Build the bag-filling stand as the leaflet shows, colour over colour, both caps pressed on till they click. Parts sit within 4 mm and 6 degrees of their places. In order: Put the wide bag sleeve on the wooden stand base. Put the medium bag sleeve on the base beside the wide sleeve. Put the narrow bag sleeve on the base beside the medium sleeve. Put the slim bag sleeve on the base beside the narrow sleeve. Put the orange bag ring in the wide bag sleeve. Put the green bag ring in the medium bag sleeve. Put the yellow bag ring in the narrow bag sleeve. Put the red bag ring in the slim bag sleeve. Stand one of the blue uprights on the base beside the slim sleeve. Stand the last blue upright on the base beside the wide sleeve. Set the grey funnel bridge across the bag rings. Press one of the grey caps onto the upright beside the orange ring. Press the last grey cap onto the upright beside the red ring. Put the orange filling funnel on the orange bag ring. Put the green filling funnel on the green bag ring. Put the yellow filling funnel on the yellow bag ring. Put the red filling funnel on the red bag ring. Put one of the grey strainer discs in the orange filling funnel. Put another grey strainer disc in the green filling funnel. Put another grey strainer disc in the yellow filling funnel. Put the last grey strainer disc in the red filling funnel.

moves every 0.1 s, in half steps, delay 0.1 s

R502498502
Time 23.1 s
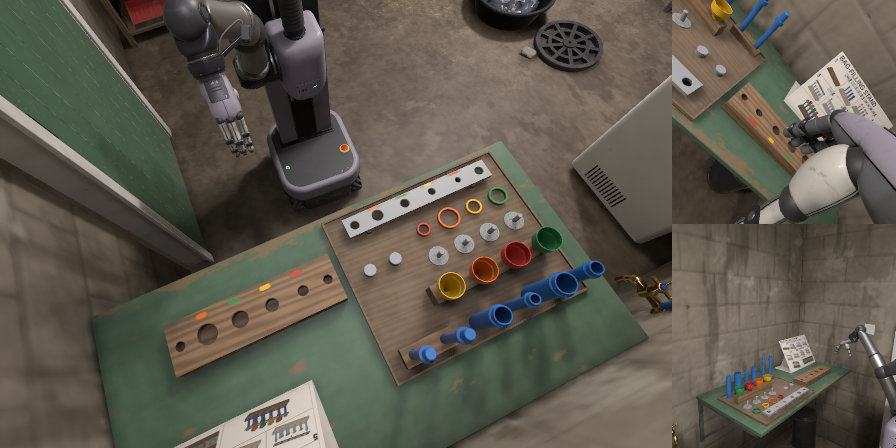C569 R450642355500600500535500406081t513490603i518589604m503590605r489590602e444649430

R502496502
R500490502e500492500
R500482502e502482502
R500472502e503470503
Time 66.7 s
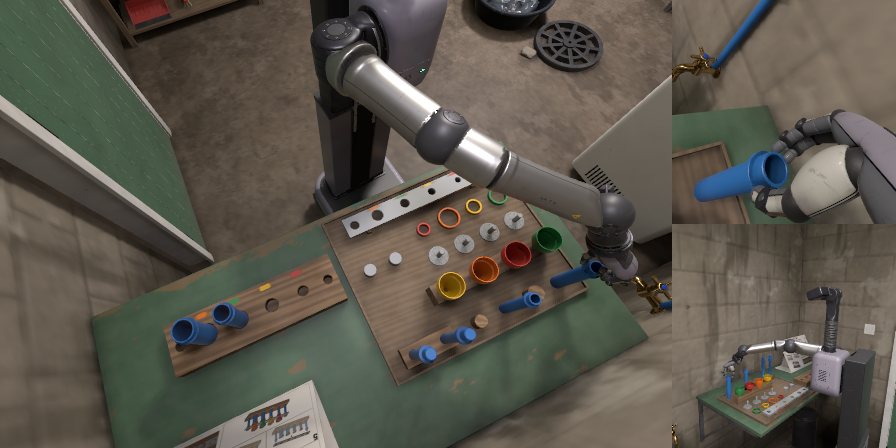C569 R629677291500600500579500439032t513517604i520562605m505562605r492534556e542625336

Rt500503500i500496500m500495500
Rt500503500i500496500m500495500
Rt500498500i500501500
Rt500504499i500499499m500499499
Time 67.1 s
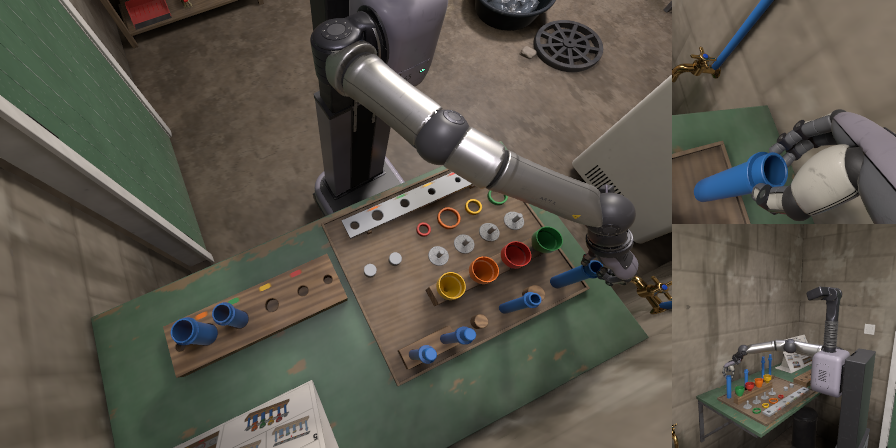C569 R629677291500600500579500439026t513519604i520558605m505556605r492534556e542625336

Rt501513497i499495498m500497498r500500498
Rt502520495i499491498m500494497
R499486504t501514497i499493499m500494498r500500497
R499466504t501513497m500493498
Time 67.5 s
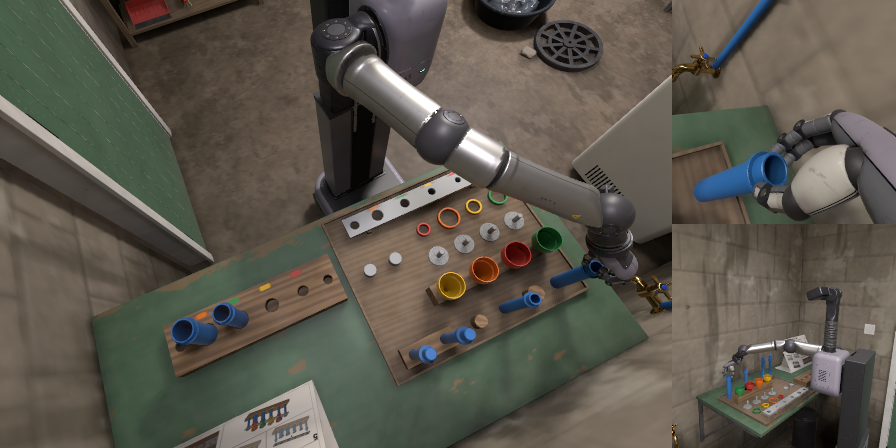C569 R629678291500600500579500439023t513521604i520557605m505556605r492534554e542625336

R497442503t501513497i499492498r500500498
R495424503t501514497r500500498e489468498
R477410505500504500500t501515496r500500498e468450486
R448400507500510500500i499492498r500500498e437426475
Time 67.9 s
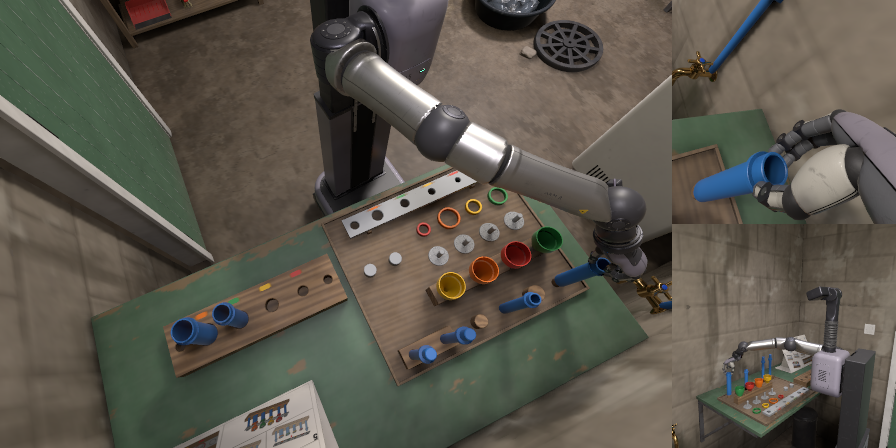C569 R628670291500600500579500439023t513521604i520557605m505555605r492534552e541621336

R418396508498516500500t501517495i499491498m500492497r500500498e407412467
R395400509500522500500t501519494i498490497m500491496r500501498
R379418510500524500500r500501498
R367446509500528502500t502521494i498488497m499489496
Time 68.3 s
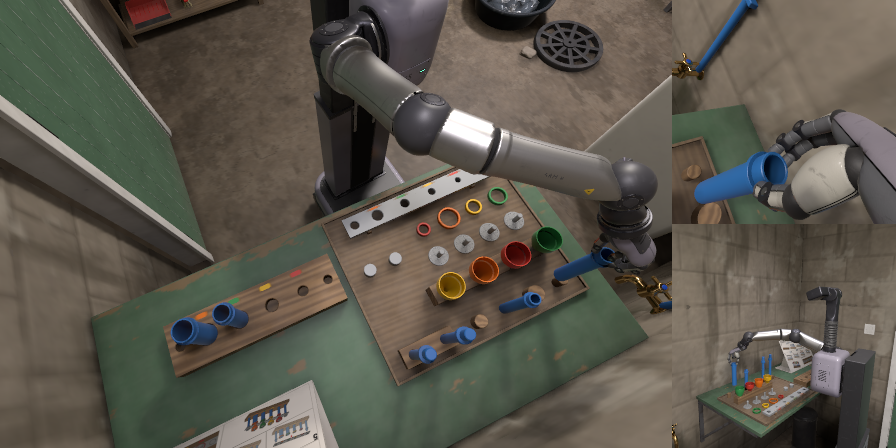C569 R616652292500600500573499432022t513521604i520557605m505555605r492535549e523605331

R358472504500530502500r500501499e366448488
R351488502502532502500e366464495
R349496500502532500500e367476500
R348498498502532500500e369486508
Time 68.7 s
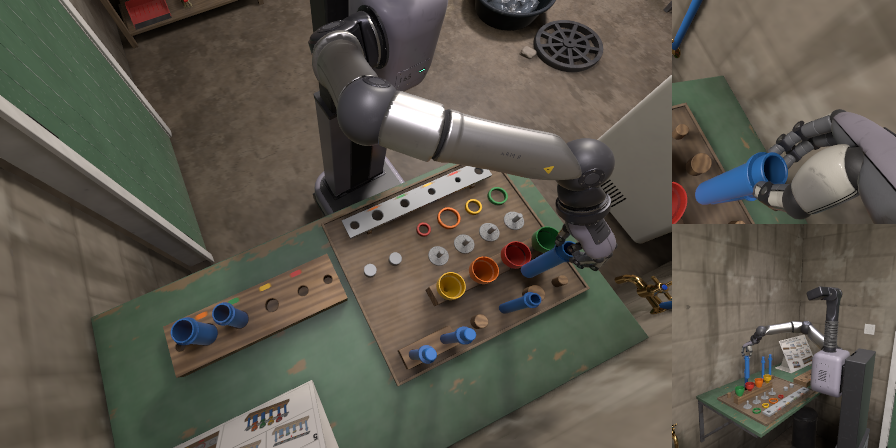C569 R596647292500600500563500422022t513521604i520556605m504555605r492536548e507598329

R350498496500532502500e372494514
R351498494500532502500e377504519
R351500492500532502500e378512524
R350500490500532502500e381524528
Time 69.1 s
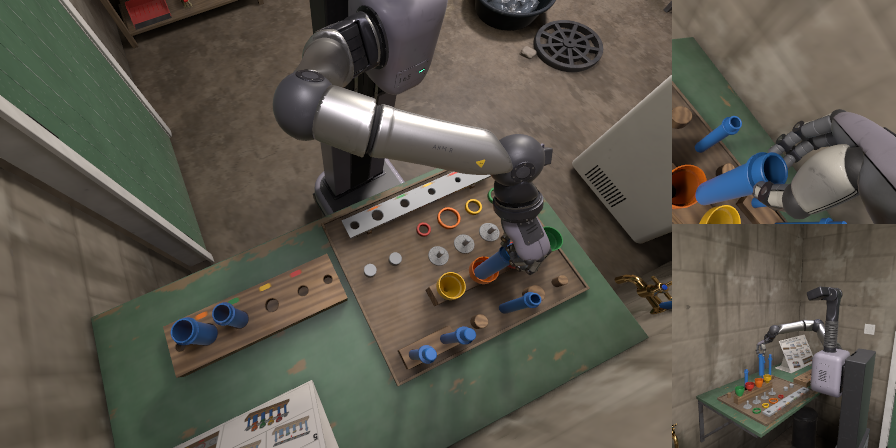C569 R568647291501600500546499411022t513521604i520556605m504555605r492536548e481597332

R352502487500532502500
R352504487500532502500
R353510485500532502500
R353516485502530502500
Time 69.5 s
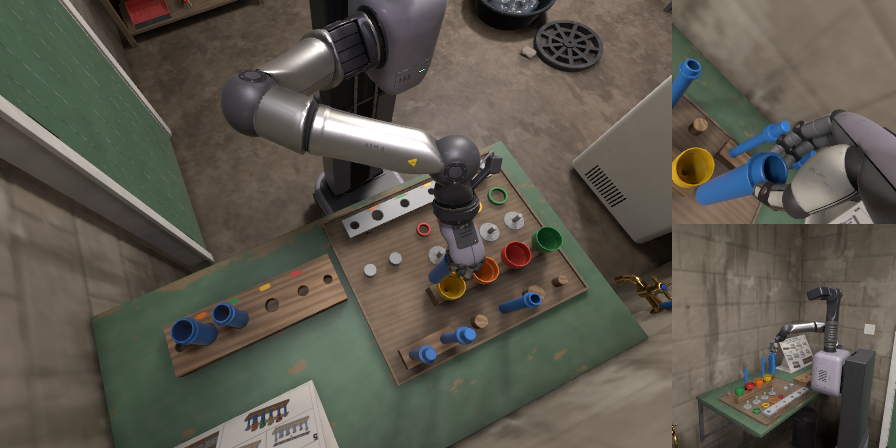C569 R546647289501600499531499405022t513521604i520556605m504555605r492536548e466601336

R355520483502530502500
R355524483500530502500
R355524483500532502500
R353524483500532502500
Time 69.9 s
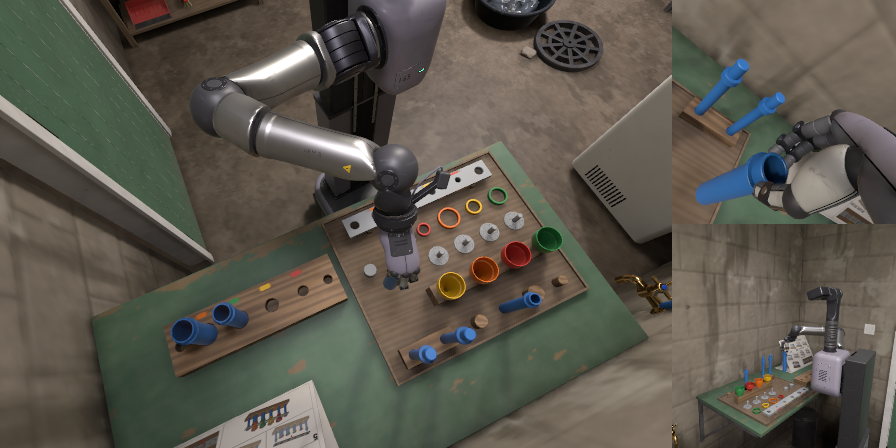C569 R522650286501600500515500401022t513521604i520556605m504555605r492536548e450612343

R353524483500532502500
R353526481500532502500
R353526483500532502500
R353524483500532502500t501521493m501491496r500501499e478590550
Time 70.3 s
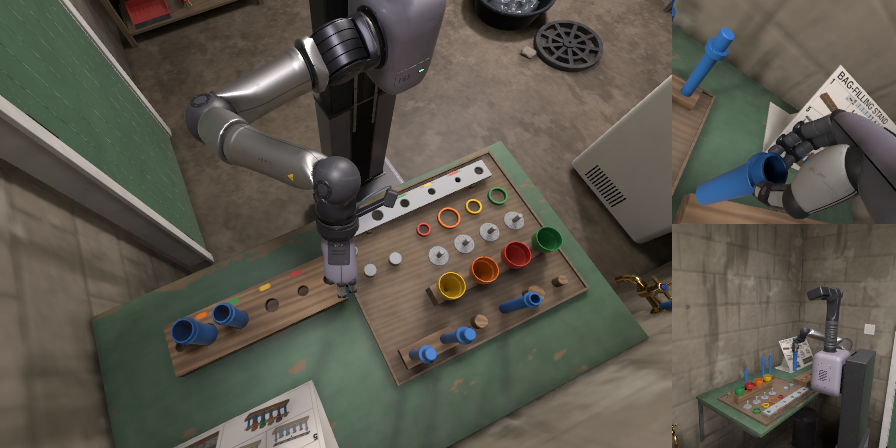C569 R495654282501600499495500400022t513521604i520556605m504555605r492536548e439634353

R351524483500532502500e484576549
R351524485500532502500
R362526487500530502500
R383530491500526502500
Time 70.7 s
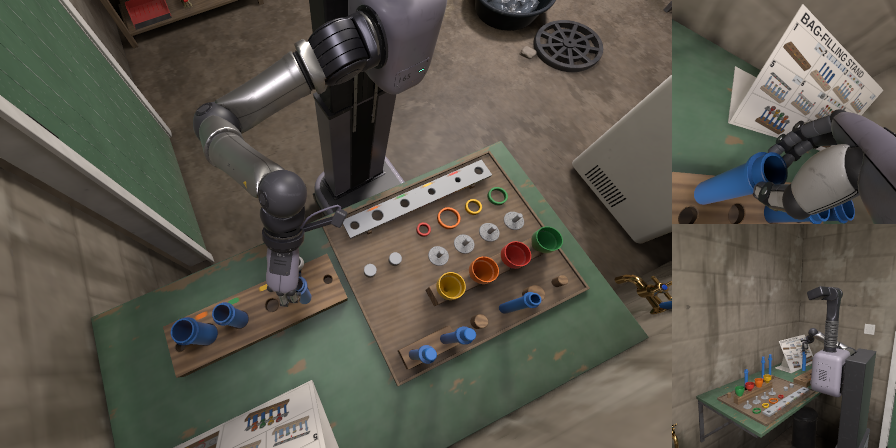C569 R474658280501600499479500402022t512521604i520556605m505555605r492537547e437644359

R412534493500518502500
R444540496500512502500
R469536499
hold
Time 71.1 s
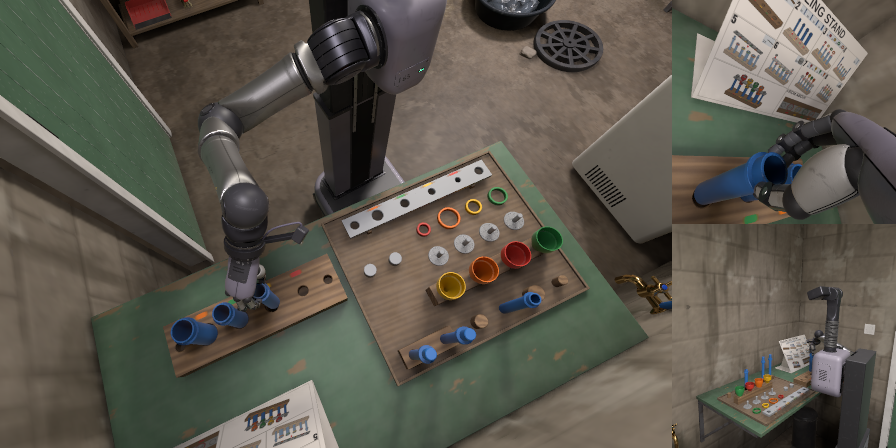C569 R458663278501600500468500405022t512521604i520556605m505555605r492537547e437650364

hold
hold
R502500502
hold
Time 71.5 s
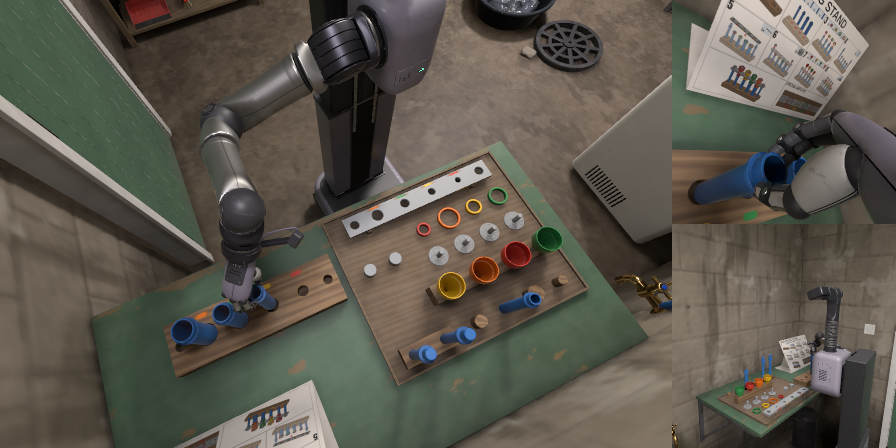C569 R456666278500600499467500406022t512521604i520556605m505555605r492537547e436651366

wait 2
R504498499
hold
R504498499
Rt503521493i498488496
hold
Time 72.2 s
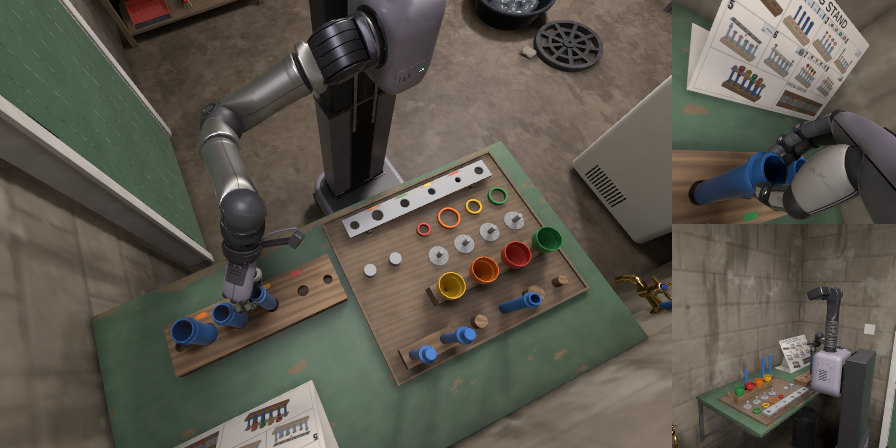C569 R456667278500600500467500406022t512521604i520556605m505555605r492537547e436651365

hold
R502500502
R502504502500500498500
R500510502
